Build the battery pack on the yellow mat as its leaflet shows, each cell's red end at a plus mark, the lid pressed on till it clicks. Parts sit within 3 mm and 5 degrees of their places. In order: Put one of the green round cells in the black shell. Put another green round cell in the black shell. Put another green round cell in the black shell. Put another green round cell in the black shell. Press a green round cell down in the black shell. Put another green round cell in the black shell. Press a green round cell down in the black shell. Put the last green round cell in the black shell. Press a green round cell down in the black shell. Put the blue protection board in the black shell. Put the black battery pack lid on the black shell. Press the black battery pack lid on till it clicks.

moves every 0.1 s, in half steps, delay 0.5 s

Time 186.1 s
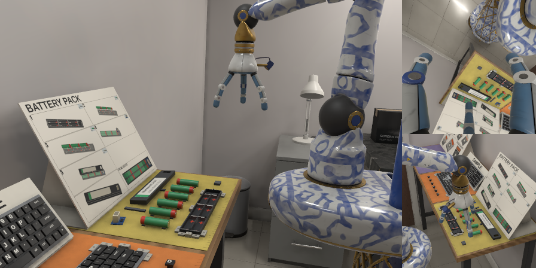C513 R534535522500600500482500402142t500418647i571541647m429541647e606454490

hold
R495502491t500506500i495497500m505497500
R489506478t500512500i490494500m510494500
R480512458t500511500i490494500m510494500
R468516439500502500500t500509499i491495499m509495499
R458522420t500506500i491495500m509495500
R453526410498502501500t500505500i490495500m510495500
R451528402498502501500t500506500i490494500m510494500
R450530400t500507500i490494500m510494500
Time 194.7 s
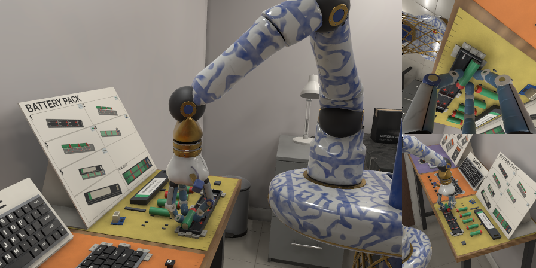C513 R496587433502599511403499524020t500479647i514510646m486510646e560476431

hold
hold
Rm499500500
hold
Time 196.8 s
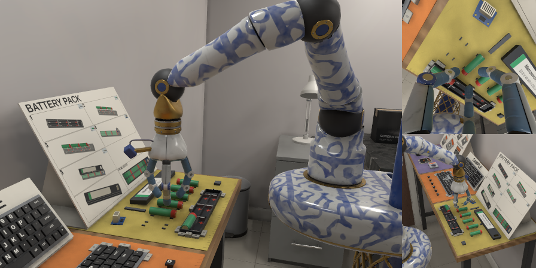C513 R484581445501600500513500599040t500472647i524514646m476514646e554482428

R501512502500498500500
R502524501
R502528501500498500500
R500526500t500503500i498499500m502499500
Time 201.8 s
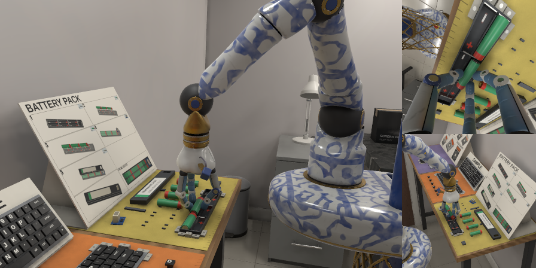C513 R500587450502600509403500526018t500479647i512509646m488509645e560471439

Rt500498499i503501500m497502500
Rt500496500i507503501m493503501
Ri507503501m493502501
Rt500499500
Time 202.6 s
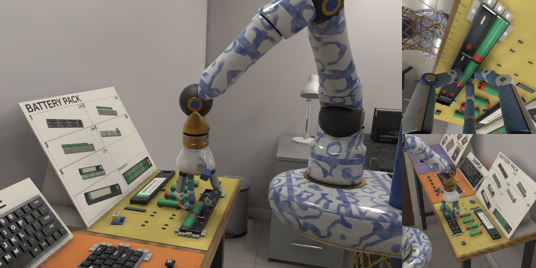C513 R500587449502600509403500526030t500475647i518512646m482512646e560471439

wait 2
R500478500
R498458501500502500500t500498500i502501500m498501500
R495460504498518501500t500497500
R486474508496540501500i502501500m498501500
R475486515496570501500
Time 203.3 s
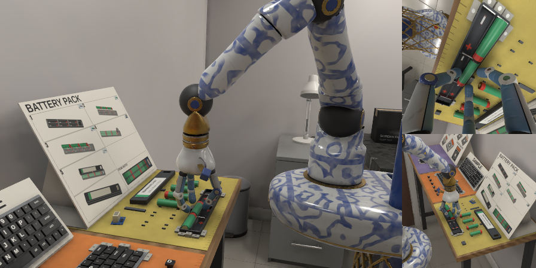C513 R500587449502600509403500526034t500475647i522513647m478512646e560471439

R469492522494596502500e477524478
R465496523495608504500
R462498521497610505500
R463504523498610507500
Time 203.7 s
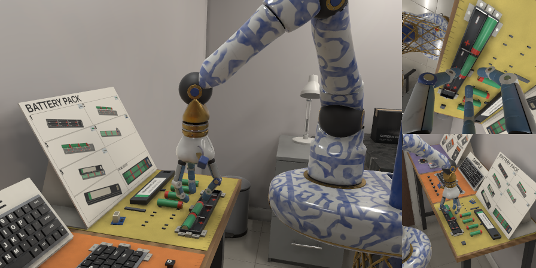C513 R499580450503600507408499540038t500472647i524514647m477513646e562468441

R465510523498604509500
R475518515500580506500
R484522511501552504500e484526480
R493514506501524502500e492516486
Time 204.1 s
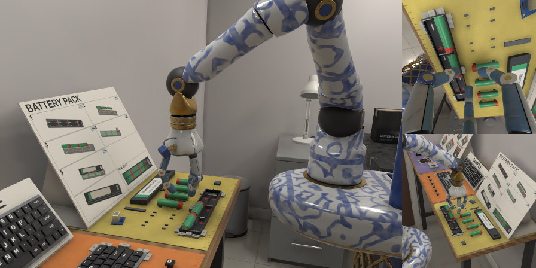C513 R492579454504600501461500592040t500472647i524514647m476514646e557474436

R499504502
hold
R500500500501500502500
hold
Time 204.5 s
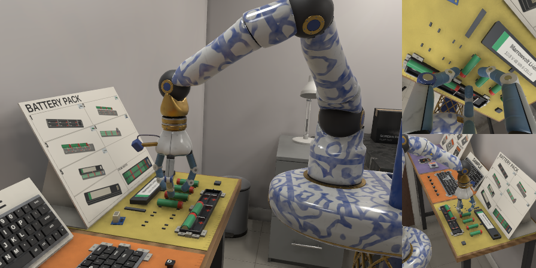C513 R486582458501600500520500598040t500472647i524514647m476514646e552480432

R500500500500500500500
R500502500
R500512500
R502522501
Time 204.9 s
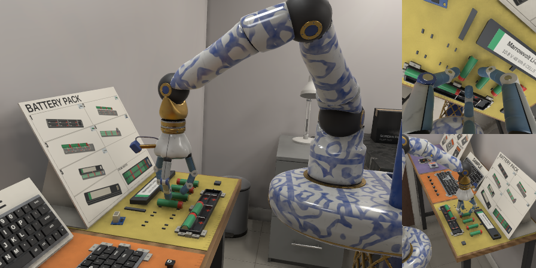C513 R486583458500600500523500597040t500472647i524514647m476514646e552481431

R502528501
R501526502t500503500i498499500m502499500
R500518500t500504499i495497499m504498499
R500510500t500502500i498499500m502499500
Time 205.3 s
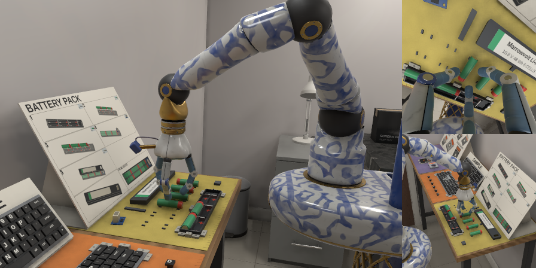C513 R486584458500600500523500597040t500472647i524514647m476514646e552481431

hold
R500502500
R500500500t500503500i498499500m502499500
Rt500508500i493496500m507496500
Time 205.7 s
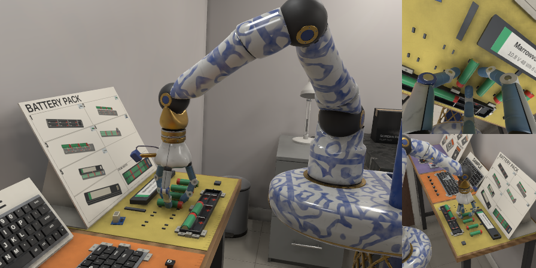C513 R486589458500600500523500597036t500474647i523513647m478513646e549483431

Rt500505500i497498500m503498500
Rt500504498i494496498m506497498
Rt500504497
Rt500506498i494496498m505496498
Rm504497499
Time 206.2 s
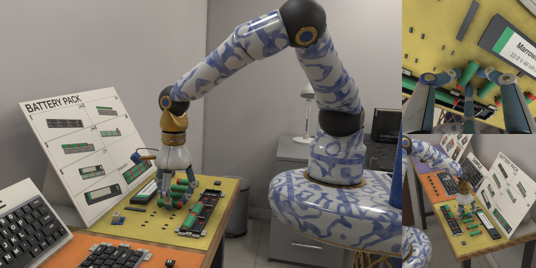C513 R486590458500600500523500597032t500476647i521512647m479512646e549483431

hold
Ri497497498
R500496500
R500480500
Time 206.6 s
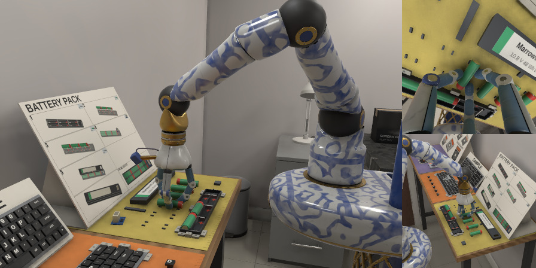C513 R486590458500600500523500597023t500479646i516510646m484510645e549483431

R500460500
R502454501500492500500
R507458504499482498500
R517468510499456496500
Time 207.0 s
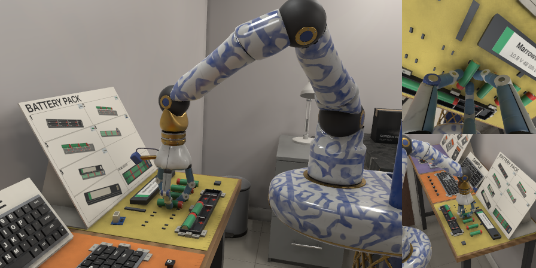C513 R486590458500600500523500597020t500479647i513510645m486510645e549483431

R529480513500430494500e518470526
R538490516502414493500e519470528
R540496517502406493500e520468534
R541498519503402495500e521468536
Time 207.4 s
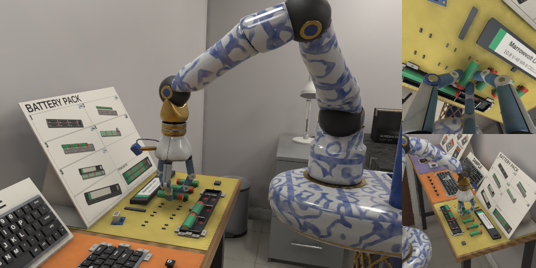C513 R486582458500600500519500598019t500479647i513509645m486510646e553478433

R541502519505402494500
R540508516507404494500
R537514514505412496500
R529520513503436497500
